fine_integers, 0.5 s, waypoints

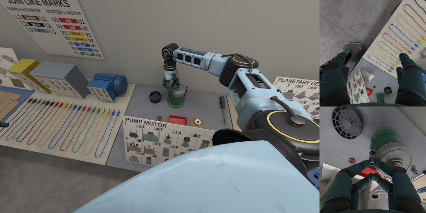R 505 -299 162, -24 1 -97, -6 -100 0, 4, tips 18 -11 130, 19 9 130, -19 6 130, -19 -4 130. L 399 383 354, 0 0 -100, 100 0 0, 112, tips 19 66 131, 19 -66 131, -19 -66 131, -19 66 131. Base. Head -26 57. Camera 117 -30 685, 48 -24 -84, -43 -90 0
50514,-29862,16193,-31113,950,3812,361,1826,-1095,12978,1857,886,13039,-1857,591,13009,-1857,-392,13049,39875,38315,35373,-22189,-22204,23,11170,1856,6610,13104,1857,-6610,13103,-1857,-6610,13103,-1857,6614,13101,0,0,0,-4496,9997

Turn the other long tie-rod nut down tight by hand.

51600,-28302,16218,-24390,17302,3012,0,1836,724,12034,1857,-2017,11255,-1857,-2145,11155,-1857,2409,11088,39853,38292,35387,-22268,-22173,0,11170,1856,6610,13104,1857,-6610,13103,-1857,-6610,13103,-1857,6614,13101,9,0,8,-4473,9997
